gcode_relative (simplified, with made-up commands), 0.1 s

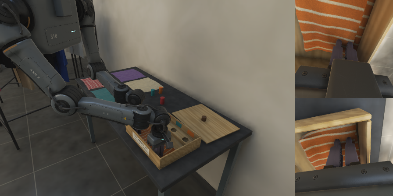R 554 -131 780, 0 1 -100, -67 -74 -1, 12. L 416 -3 780, 0 0 -100, -67 -74 0, 12. Base. Camera 648 -722 1402, -21 85 -48, 97 24 1

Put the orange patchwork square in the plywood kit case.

T1 G91 G1 X-0.5 Y-1.1 Z0.0 A0.0 B0.0 C0.0 S12.3
T2 G91 G1 X-1.1 Y-1.7 Z0.0 A0.0 B0.0 C0.0 S11.8
